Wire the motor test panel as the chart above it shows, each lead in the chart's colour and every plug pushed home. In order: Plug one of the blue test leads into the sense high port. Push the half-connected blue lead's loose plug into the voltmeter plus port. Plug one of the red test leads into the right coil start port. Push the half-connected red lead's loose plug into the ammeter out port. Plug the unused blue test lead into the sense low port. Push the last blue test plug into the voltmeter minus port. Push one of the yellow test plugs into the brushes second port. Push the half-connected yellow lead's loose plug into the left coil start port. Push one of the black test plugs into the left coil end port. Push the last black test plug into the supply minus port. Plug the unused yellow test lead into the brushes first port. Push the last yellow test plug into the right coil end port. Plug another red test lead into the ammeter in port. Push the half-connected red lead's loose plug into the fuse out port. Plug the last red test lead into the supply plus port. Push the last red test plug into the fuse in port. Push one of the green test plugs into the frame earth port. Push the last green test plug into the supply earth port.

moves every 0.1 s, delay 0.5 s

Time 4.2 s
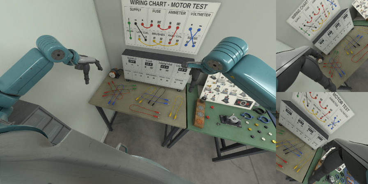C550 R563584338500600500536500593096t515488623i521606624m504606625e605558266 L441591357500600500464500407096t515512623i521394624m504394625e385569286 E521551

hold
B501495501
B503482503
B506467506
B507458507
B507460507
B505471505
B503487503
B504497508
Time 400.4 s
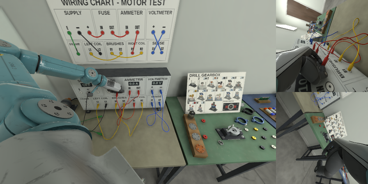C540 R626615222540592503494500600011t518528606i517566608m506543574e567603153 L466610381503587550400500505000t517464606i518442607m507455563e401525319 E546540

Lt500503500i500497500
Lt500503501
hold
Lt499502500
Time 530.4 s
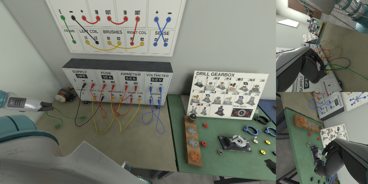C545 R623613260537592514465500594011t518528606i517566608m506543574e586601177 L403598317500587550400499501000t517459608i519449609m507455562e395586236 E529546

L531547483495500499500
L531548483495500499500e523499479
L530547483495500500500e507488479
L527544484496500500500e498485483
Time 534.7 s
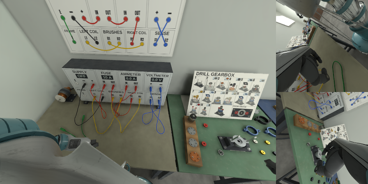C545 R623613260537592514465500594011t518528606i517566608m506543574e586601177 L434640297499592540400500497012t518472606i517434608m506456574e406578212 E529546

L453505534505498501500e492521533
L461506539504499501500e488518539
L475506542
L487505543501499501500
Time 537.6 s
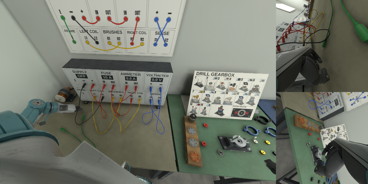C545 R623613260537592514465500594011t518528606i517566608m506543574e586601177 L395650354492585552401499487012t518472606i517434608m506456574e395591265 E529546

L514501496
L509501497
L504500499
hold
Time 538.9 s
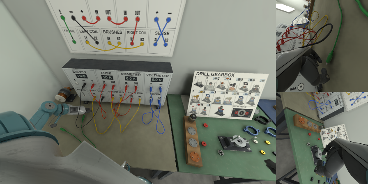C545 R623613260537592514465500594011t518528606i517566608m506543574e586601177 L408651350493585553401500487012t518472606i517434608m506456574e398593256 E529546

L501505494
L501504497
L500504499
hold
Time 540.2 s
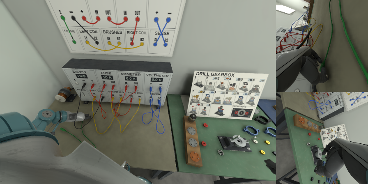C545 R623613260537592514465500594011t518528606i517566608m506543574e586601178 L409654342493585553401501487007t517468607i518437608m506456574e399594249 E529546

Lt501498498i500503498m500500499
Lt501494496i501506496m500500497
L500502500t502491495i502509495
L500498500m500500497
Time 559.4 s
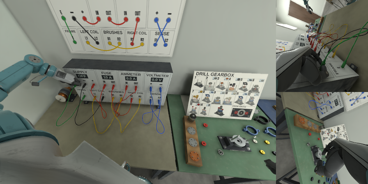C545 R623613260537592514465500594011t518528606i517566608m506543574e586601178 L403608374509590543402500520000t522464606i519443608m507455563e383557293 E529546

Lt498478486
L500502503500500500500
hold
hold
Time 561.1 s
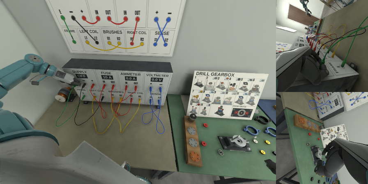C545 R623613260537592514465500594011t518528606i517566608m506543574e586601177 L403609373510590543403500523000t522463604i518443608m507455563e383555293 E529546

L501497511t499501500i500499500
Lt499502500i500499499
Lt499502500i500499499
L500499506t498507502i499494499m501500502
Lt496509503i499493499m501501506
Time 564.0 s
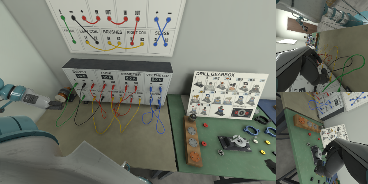C545 R623613260537592514465500594011t518528606i517566608m506543574e586601178 L400607325521584549409499541012t517472606i518434608m506456575e384575246 E529546

hold
hold
hold
hold
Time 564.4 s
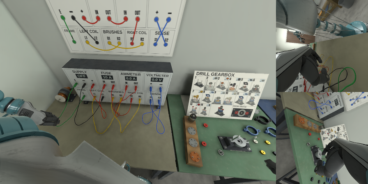C545 R623613260537592514465500594011t518528606i517566608m506543574e586601177 L400613316529584546415500553012t517472606i518434608m506456574e385576243 E529546

hold
hold
hold
hold
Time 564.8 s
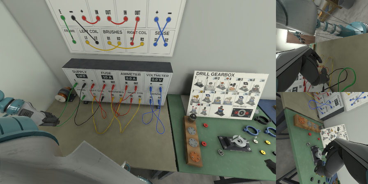C545 R623613260537592514465500594011t518528606i517566608m506543574e586601177 L400613316529584546415500553012t517472606i518434608m506456574e385576243 E529546

hold
hold
hold
hold
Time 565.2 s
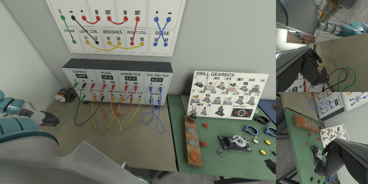C545 R623613260537592514465500594011t518528606i517566608m506543574e586601177 L400613316529584546415500553012t517472606i518434608m506456574e385576243 E529546

done
